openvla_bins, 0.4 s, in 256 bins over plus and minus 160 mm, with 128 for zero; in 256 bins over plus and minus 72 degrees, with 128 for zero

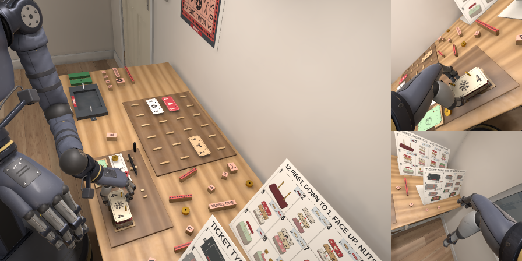R -246 148 532, -10 77 64, 92 32 -24, 96, tips 15 -12 123, 21 106 124, 4 106 125, -13 107 122, -28 104 102. L -250 223 994, -9 76 64, -91 20 -36, 47, tips 15 -14 124, 24 -77 125, 6 -77 125, -10 -43 56, -22 -42 51. Base. Camera 882, 10 -77 -64

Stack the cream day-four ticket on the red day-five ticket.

128 128 128 128 128 128 255 128 128 128 128 128 128 128 128 128 128 128 128 128 128 128 129 129 129 128 128 128 87 128 128 128 128 128 128 128 128 128 128 128 128 128 128 128 128 128 128
